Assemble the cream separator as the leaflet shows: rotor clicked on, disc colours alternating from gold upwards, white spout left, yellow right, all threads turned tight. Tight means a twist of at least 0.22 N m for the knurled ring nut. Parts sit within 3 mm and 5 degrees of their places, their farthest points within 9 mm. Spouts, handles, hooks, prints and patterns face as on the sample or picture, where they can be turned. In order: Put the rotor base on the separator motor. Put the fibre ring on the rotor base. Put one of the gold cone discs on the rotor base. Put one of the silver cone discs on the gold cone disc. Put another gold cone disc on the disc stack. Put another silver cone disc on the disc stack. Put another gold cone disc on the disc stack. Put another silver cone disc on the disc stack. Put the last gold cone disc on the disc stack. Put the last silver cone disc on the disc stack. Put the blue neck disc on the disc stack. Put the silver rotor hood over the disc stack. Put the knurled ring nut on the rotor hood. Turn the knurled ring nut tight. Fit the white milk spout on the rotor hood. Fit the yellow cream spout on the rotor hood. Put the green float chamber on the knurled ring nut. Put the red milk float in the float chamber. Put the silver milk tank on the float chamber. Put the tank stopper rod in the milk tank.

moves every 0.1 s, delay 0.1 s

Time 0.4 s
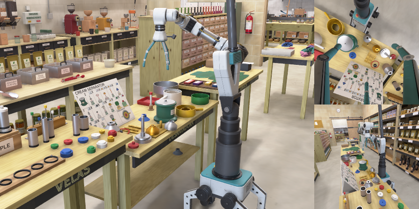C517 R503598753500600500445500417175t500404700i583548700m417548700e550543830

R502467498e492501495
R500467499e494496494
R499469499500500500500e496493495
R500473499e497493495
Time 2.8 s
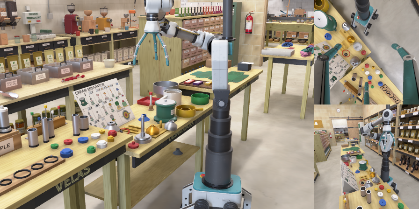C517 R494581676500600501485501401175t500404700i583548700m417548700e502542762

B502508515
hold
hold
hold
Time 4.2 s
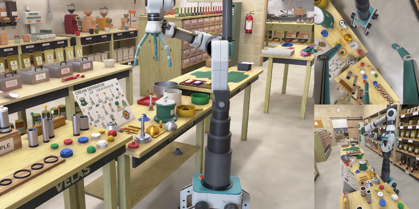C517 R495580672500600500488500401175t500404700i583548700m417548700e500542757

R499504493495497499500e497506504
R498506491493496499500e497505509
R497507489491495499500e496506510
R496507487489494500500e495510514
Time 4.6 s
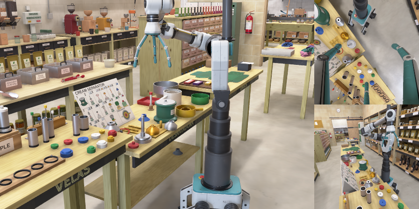C517 R495582670501600494492494401175t500404700i583548700m417548700e499544759

R495507484487493500500e494514514
R494508482485492500500e493517515
R494509480483491500500e493517517
R493508479481490501500e493520521
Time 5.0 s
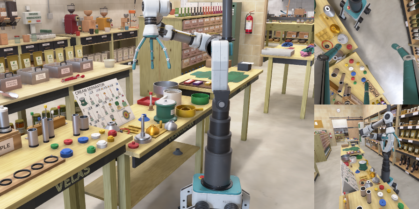C517 R493585663503598479500479402175t500404700i583548700m417548700e497547763

R493508477479488503500e494523524
R493505477477487504500e493526524
R493503476475487505500e494528527
R494501477473487506500e495529529
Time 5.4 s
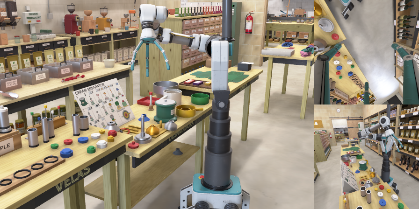C517 R490587654505589455515455412175t500404700i583548700m417548700e495554770

R494497478472487508500e497528532
R496495480471486510500e498532532
R497491483469487512500e500535533
R499487486468487513500e502538534
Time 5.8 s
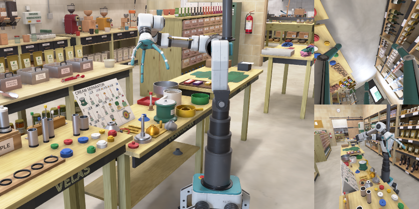C517 R488585645507570429533431435175t500404700i583548700m417548700e494564780

R502483491467488515500e504539534
R504479496466489517500e506540535
R503474502464492520500e509541536
R498464509463496522500e511538535
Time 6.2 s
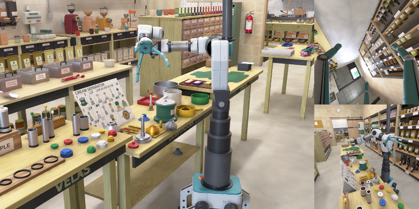C517 R488577641509539408554421471175t500404700i583548700m417548700e494576792

R490453515464501525500e512533531
R483446519468505525500e510525525
R481443520473507524500e508516518
R486445521478507523500e506510514
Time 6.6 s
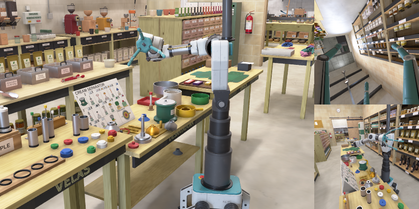C517 R483558646502501400575434501175t500404700i583548700m417548700e498587802

R495448521481506523500e505508512
R507454522483503524500e505508511
R517460522484500524500e505508510
R526468521487498525500e505507510
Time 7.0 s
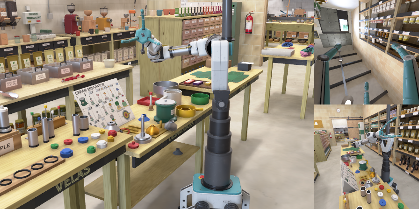C517 R482538655500476403592462509175t500404700i583548700m417548700e500591807

R535478517490495524500e504505508
R544489511494490522500e502501504
R552501504498485519500e500497501
R557515496505480514500e497491496
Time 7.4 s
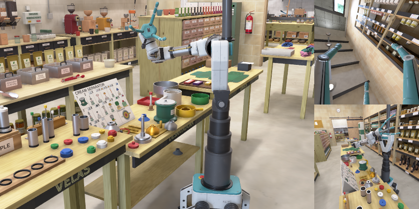C517 R494531661513468406597486518175t500404700i583548700m417548700e501591809

R559531491513476510500e494485491
R555547489522475506500e493483489
R548561490529477505500e493482489
R538574494534481504500e493481488
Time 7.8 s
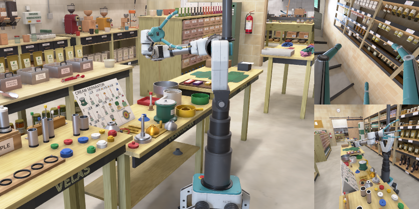C517 R516544659541486410590492542175t500404700i583548700m417548700e499588807

R526582499539486504500e494481489
R514588504542492504500e494479488
R501589510544497505500e495480489
R490588516545502506500e495480489
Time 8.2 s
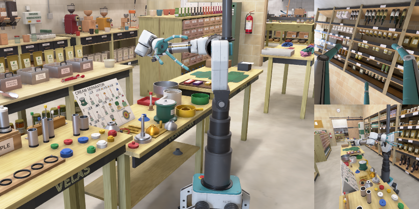C517 R525580660554532422584472547175t500404700i583548700m417548700e497580802

R480583523544506506500e496481489
R471578528543511507500e497482491
R464570532541514508500e497483490
R460562534539517509500e497484490
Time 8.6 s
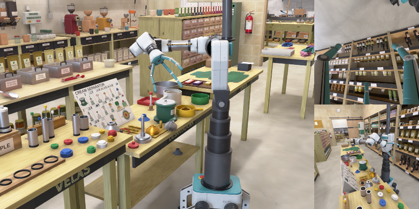C517 R517607669545567441589461524175t500404700i583548700m417548700e496576799

R458552536536518510500e497485489
R457543537532519510500e498486491
R458535537529519511500e499487493
R461528535526519511500e499488493
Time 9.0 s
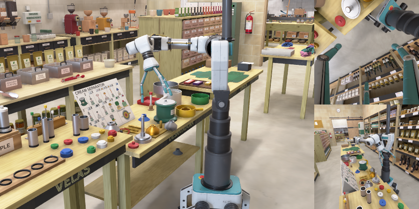C517 R501627684526590466594469489175t500404700i583548700m417548700e495571796

R463521533523518511500e499489493
R467515530519517510500e499491494
R471511527516515509500e499494494
R477507522513513508500e500493497
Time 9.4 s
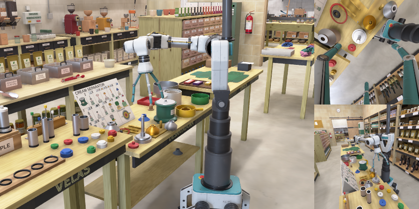C517 R486635697510599487592486463175t500404700i583548700m417548700e495568794

R482504517511511507500e500494497
R487502512508508505500e500495498
R492502508505505503500e500498499
Re500501501
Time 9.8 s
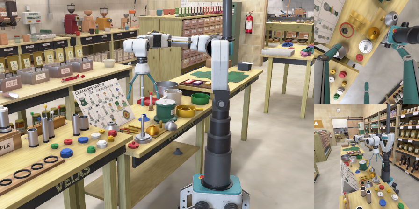C517 R479637704501600498587498450175t500404700i583548700m417548700e495565793

hold
R501499499
hold
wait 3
R501499498
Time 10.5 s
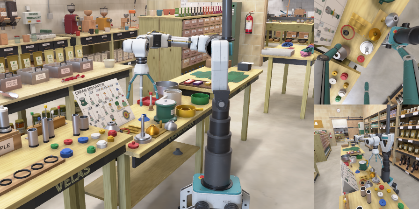C517 R478637705500600500586499449175t500404700i583548700m417548700e495565792

R502498497
hold
hold
hold
R501511499t500502500i499499500m501499500
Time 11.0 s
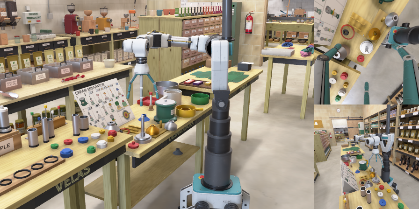C517 R479637704500600500586499449175t500404700i583548700m417548700e495565792

R502523499t500507500i494497500m506497500
R502533499t500512500i490494500m510494500
R501535498t500512500i490494500m510494500
R501534498t500511500i490495500m509495500
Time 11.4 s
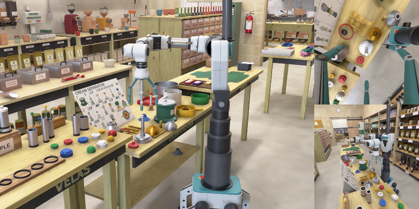C517 R479647704501600500586499449156t500416700i573542700m427542700e494570792

R501535499t500511500i490495500m510495500
R501534499t500511500i491495500m510495500
R501535499t500511500i491494500m509494500
R501534499t500511500i491494500m509494500
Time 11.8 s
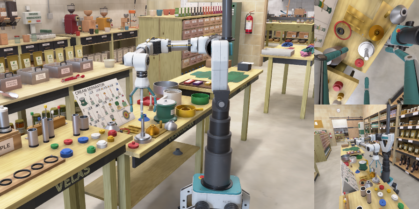C517 R479657704501600500586499449131t500429700i563537700m438537700e494575791

R501534499t500511500i490494500m509494500
R501534499t500511500i490494500m510495500
R501535499t500511500i490494500m510495500
R501535499t500511500i490494500m510494500
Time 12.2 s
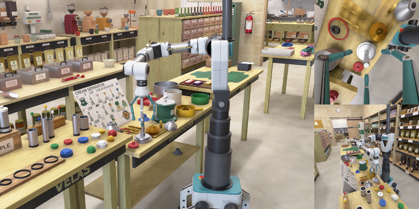C517 R479670704501600500586499449103t500443700i550529700m449529700e495582791

R501535499t500512500i490494500m510494500
R501534499t500512500i490494500m510494500
R501533499t500512500i490494500m510494500
R501527499t500512500i489494500m511494500
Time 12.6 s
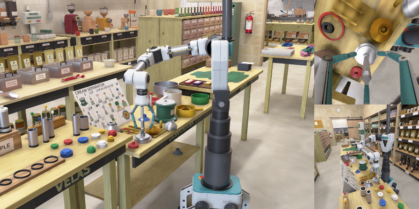C517 R479682704501600500586499450073t500458700i538522700m462522700e496589790

R501519499t500512500i489494500m511494500
R501510499t500513500i489494500m511494500
Rt500506500i490495500m510494500
Rt500505500i495497500m505497500
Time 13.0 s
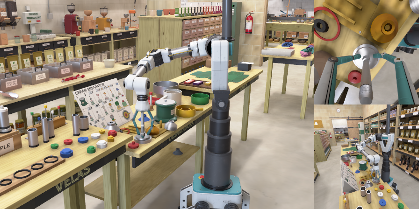C517 R479689704500600500586499449040t500475700i523513700m476514700e496593788

Rt500503499i498499499m502499499
Rt500510498i489494497m510494497
Rt500503500i497498500m503498500
Rt500499501i497498501m503498501
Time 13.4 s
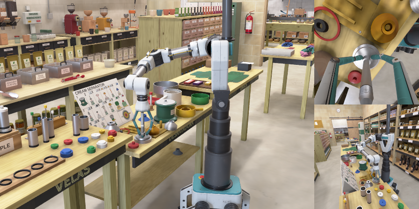C517 R479689704500600500586500449026t500481699i517510698m483510698e496593788

R501499499i503501501m501499501
Rt500498500m504498500
Rt500504499i495497499m504498499
Rt500512496i485492495m512493495
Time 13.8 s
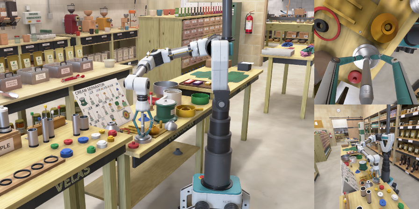C517 R479689704500600500586499449026t500479699i518510699m486508699e496593789

Rt500518494i478487492m519489492
Rt500513496i484491494m515491494
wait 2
R501492499t500513496i483490494m515490494
R501482499
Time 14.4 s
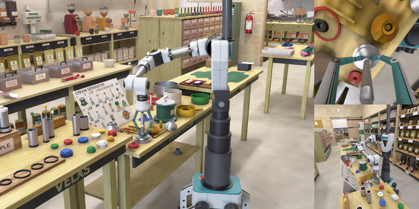C517 R479689704501600500586499450020t500482698i515509699m487508698e496593789

R501465500t500514496i482489493m517490493
R502451502t500516494i480487491m520489491
R506443512t500517494i479486490m522488490
R510445524
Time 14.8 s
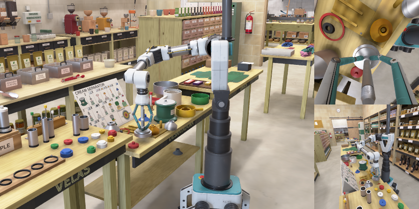C517 R479677705500600499586500449020t500483698i514509699m487507698e496588790

R516456539
R520467550m521488491
R523476557e517483557
R524481559e522485560
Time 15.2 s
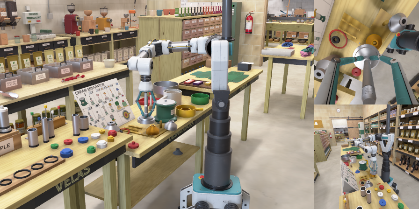C517 R484663719500600499586500449020t500483698i514509699m487508698e497579804

R524483560e526487558
R524484559e530489557
R524484559e535490558
R524484559e540490558
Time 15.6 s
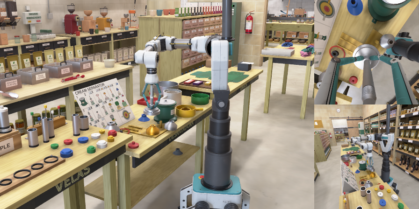C517 R492658740500600499586500449020t500483698i514509699m487508698e506575825

R524484559e545490557
R524485559
R524486560
R524487560
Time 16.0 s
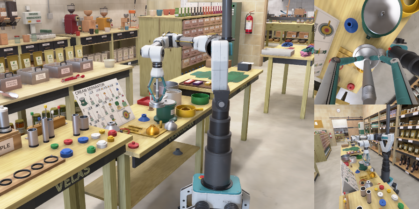C517 R501652764500600499586500449020t500483698i514509699m487508698e525571849

R525489560
R525491559
R523494556501500500500e569499535
R521497550e565500528
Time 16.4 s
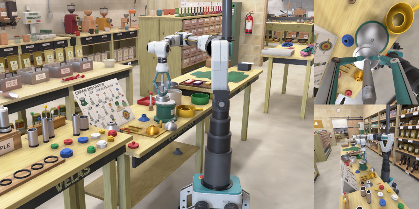C517 R508650783500600499586500449020t500483698i514509699m487508698e542570861

R515503536e549501519
R510508521e530504510
R504507508t500516495i478485490e514501505
R501503502e507502502
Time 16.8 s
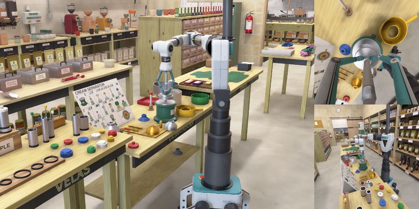C517 R513652795500600500586500449020t500483698i514509699m487508698e560571869

Re504500501
hold
hold
hold
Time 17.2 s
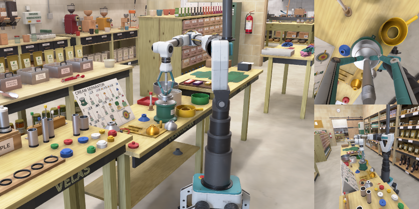C517 R513652796500600500586500449020t500483698i514509699m487507698e560571869

hold
R500499499500500499500
R500502499499500498500
R500507499
R501512499
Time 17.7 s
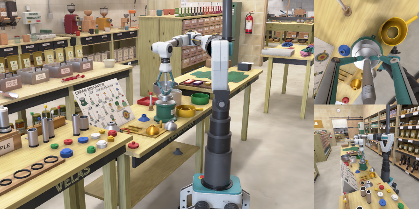C517 R513653796502600499586498450020t500483698i514509699m487507698e560571869

R501512499
R501509499
hold
hold
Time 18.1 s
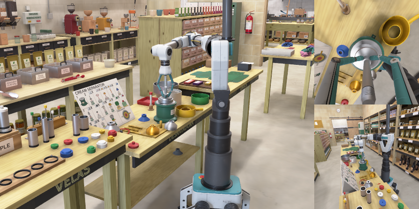C517 R513657796502600499586498450020t500483698i514509699m487507698e560572869

hold
R501505499
R501510499
R501514499
R501518499t500517494i478487491
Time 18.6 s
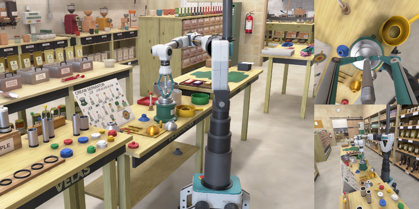C517 R513657796502600499586498449020t500483698i514509698m487508698e560573869

R501519499
R501519499
hold
R501517499
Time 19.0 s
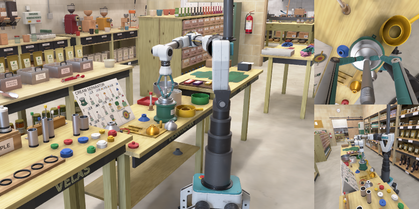C517 R512658796501600499586499449020t500483697i515509697m487508697e560573869

R501511499
R501504499
R501499499
R501495499
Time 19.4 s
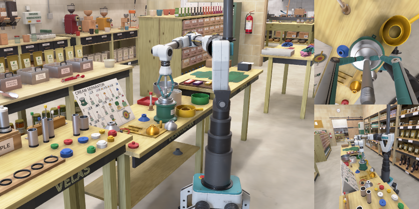C517 R512658796501600499586499449020t500483697i514509697m487508697e560573869

R502494499
hold
hold
hold
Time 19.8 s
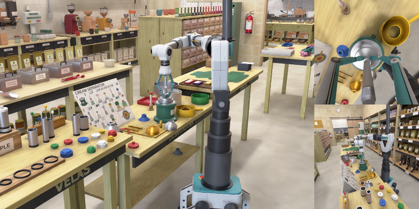C517 R513657796502600499586498450020t500483697i514509698m487508698e560573869

R501496498t500509498i489493496m511494496
R501495498t500501500i499500500m500501500
R501488499t500499500i501501500m499501500
R501479499t500499500i501501500m499501500
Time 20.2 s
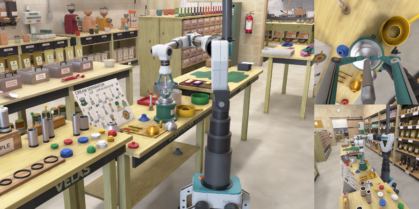C517 R513657796502600499586498450021t500482698i515510699m486508699e560573869

R501464499t500498499i501501499m498500499
R500451498t500498499i502501499m498501499e503483500
R498440496501503500500t500490500i509504500m490505500
R495436493501507499500t500484502i514507501m485508501
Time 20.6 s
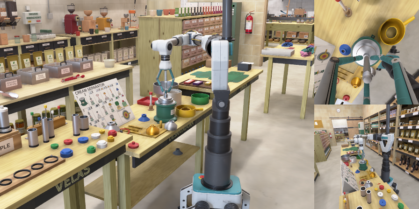C517 R512647796502600499586498449026t500480697i517511698m484509698e561570870

R487437486501511499500t500480502i517509501m482510501
R480441478502513499500t500481501i517509501m483510501
R469453469502515499500t500482500i516509500m484510500
R462466461502516499500t500482500i516509500m484509500
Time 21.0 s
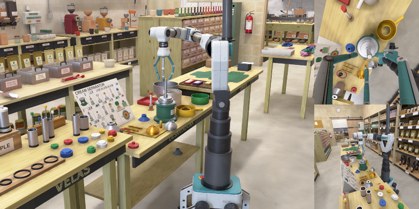C517 R507623791502600500579498439075t500455699i537522700m463521699e549559864

R456482456502516500500t500483500i516509500m484509500e445480465
R454495453502516500500t500487500i513507500m487507500
R454509454502516501500t500494500
R455521455502516501500t500498500m497502500
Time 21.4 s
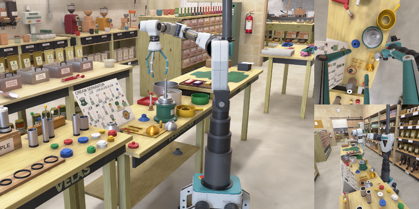C517 R492617776503600502566499425117t500434699i556532700m444532699e529553850

R458531458502516501500
R461537460502515501500
R464541463502515501500
R466545466501516501500
